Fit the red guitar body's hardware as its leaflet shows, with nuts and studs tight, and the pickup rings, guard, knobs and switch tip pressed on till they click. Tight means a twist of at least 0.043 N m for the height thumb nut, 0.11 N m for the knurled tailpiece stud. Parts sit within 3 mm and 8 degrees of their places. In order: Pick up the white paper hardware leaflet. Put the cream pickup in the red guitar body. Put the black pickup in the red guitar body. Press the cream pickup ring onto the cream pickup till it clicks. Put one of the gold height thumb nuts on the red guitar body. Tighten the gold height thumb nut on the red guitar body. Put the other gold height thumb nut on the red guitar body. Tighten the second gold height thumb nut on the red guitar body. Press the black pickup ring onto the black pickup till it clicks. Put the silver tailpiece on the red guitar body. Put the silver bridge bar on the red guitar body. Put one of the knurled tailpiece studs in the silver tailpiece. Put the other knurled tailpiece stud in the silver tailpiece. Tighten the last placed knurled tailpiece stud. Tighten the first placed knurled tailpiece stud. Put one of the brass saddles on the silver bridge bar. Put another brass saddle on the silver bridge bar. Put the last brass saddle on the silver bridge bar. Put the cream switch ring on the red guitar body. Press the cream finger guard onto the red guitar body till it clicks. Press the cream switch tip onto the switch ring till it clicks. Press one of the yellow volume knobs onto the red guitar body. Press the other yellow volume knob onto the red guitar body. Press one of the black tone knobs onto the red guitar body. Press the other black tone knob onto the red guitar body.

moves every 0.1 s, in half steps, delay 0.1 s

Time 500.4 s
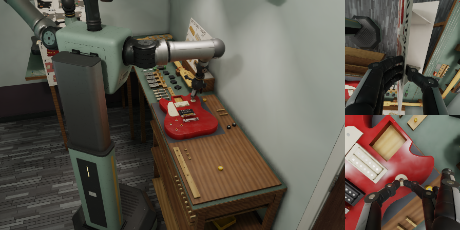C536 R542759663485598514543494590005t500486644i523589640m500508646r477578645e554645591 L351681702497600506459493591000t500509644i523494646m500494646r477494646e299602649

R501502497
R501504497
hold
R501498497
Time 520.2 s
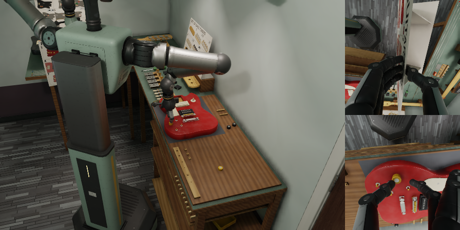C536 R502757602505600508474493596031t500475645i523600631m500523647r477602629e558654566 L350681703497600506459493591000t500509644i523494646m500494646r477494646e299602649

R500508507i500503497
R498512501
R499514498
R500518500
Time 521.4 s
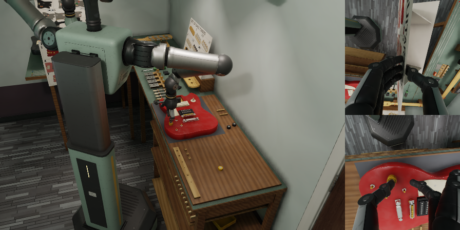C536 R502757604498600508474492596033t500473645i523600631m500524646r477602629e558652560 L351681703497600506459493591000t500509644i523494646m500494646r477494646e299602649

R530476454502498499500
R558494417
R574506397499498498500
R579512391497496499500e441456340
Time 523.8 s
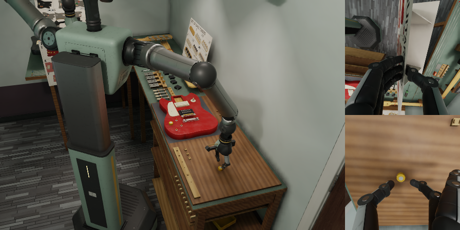C536 R565766519499600502464497593034t500473645i523600631m500525646r477602629e529631497 L351681702497600506459493591000t500509644i523494646m500494646r477494646e299602649

hold
hold
R501512497
R502524496499498498500
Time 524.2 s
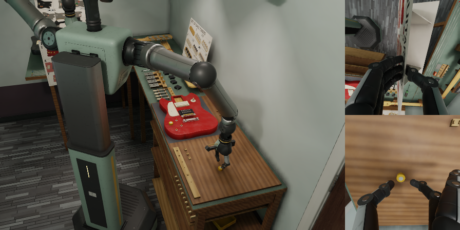C536 R565766519499600502464497593034t500473645i523600631m500525646r477602629e529631497 L351681702497600506459493591000t500509644i523494646m500494646r477494646e299602649

R502528496
R501524497500500500500
R499520498
R498514497
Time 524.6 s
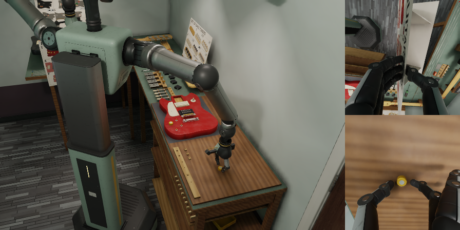C536 R566772519499600502464498593034t500473645i523600631m500525646r477602629e532634499 L351681702497600506459493591000t500509644i523494646m500494646r477494646e299602649

R499508498
hold
hold
hold
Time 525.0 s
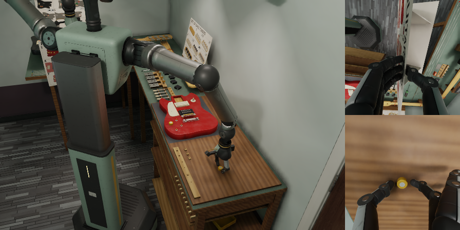C536 R566773518500600502464498593034t500473645i523600631m500525646r477602629e533635499 L351681702497600506459493591000t500509644i523494646m500494646r477494646e299602649

Rt500502500i500502498m500499500
Rt500505500m500496500
hold
Rt500505500m500496500
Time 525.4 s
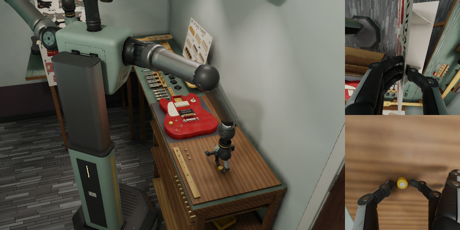C536 R566773518500600501464499593031t500474645i523600632m500522646r477602629e533635499 L351681702497600506459493591000t500509644i523494646m500494646r477494646e299602649

Rt500506500m500496500
Rm500496500
Rt500506499m500496500
Rt500507499m500496500
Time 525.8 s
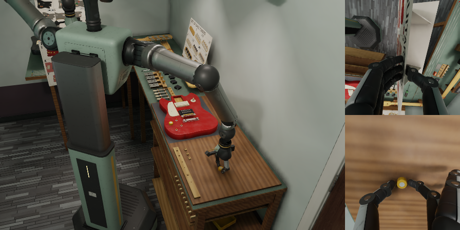C536 R566773518500600501464499593026t500476646i523600632m500519646r477602629e533635499 L351681702497600506459493591000t500509644i523494646m500494646r477494646e299602649

Rm500496500 Lr500514493
Rt500502499m500499500
Rt500506498i500502498m500492497r500498502
Rt500511496i500498501m500485494r500496504
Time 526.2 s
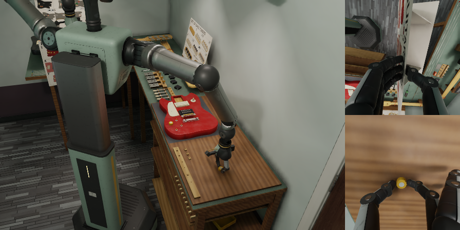C536 R566773518500600501464499593022t500477645i523600632m500516647r477602629e533635499 L351681702497600506459493591000t500509644i523494646m500494646r477494646e299602649

R498500501t500515495i500495504m500482492r500494505
R498496501i500494504r500494505
R498490501i500496503r500494505
R499478498i500498501m500482492r500493505
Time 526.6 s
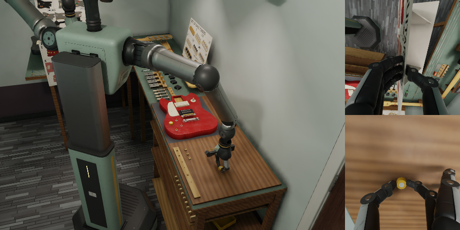C536 R566773519499600502464498593018t500479645i523591639m500515646r477596635e533635499 L351681702497600506459493591000t500509644i523494646m500494646r477494646e299602649

R496466501r500493505
R483450521500496500500i500501500r500494504e476470482
R470442549500492500500r500494504e478472485
R454456576500486500500
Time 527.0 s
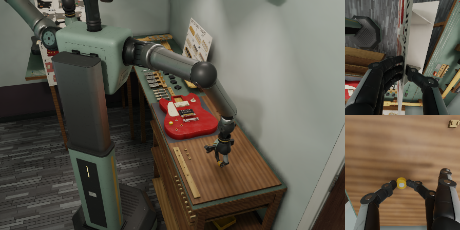C536 R564765522499600502462498592018t500479645i523587641m500515646r477589640e530631497 L351681702497600506459493591000t500509644i523494646m500494646r477494646e299602649

R443478595500480500500i500499500
R439490604500478500500i500497502r500499500
R440492606500478500500i500496502e532516527
R438492603500480500500e535524532
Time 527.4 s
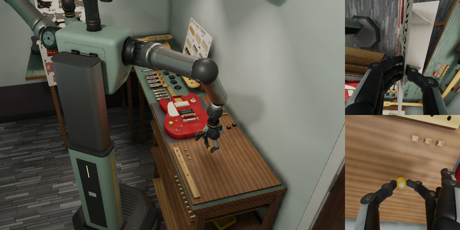C536 R552760543499600502449498586018t500479645i523587641m500515646r477585642e531628499 L351681702497600506459493591000t500509644i523494646m500494646r477494646e299601649

R440490602500480500500r500497501
R437490601501480502500i500497501r500496502
R437492605501480502500i500496502r500495502
R439492604500480500500i500496502r500495502
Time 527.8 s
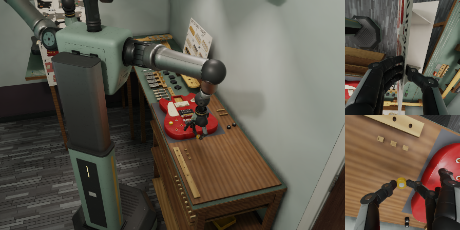C536 R538758566499600502437498578018t500479645i523582643m500515646r477582643e540633508 L351681702497600506459493591000t500509644i523494646m500494646r477494646e299602649

R441492603500480500500
R440492602501480502500
R438490603503480501500
R440490602502478499500e538538635
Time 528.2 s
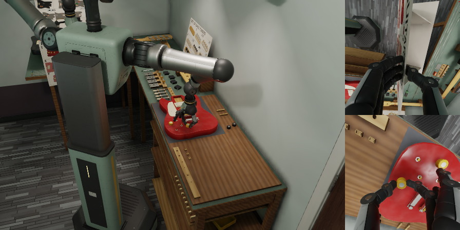C536 R525756589498600501426498567018t500479645i523580645m500515646r477578645e553642529 L351681702497600506459493591000t500509644i523494646m500494646r477494646e299602649

R444494597500478500500e527530640
R455502582500484500500e514526620
R462512556500492500500
R481510526
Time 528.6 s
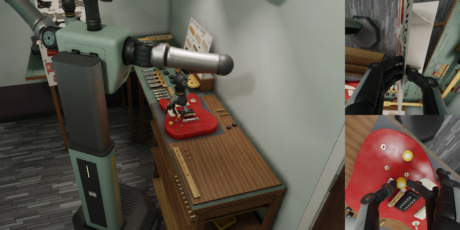C536 R514756608498600501418498556018t500479645i523579645m500515646r477578645e559649556 L351681703497600506459493591000t500509644i523494646m500494646r477494646e299602649

hold
hold
hold
hold
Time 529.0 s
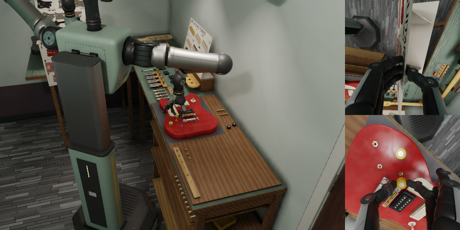C536 R513757610499600501417498556018t500479645i523579645m500515646r477578645e559651561 L351681702497600506459493591000t500509644i523494646m500494646r477494646e299602649

hold
hold
R502498499
R503498498
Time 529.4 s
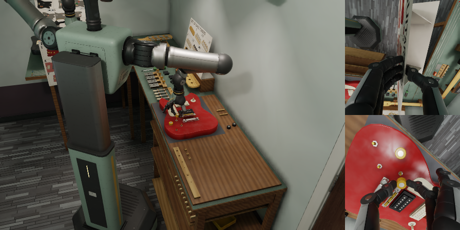C536 R513757611499600501417498556018t500479645i523579645m500515646r477578645e559651561 L351681703497600506459493591000t500509644i523494646m500494646r477494646e299602649

hold
hold
hold
R498500497
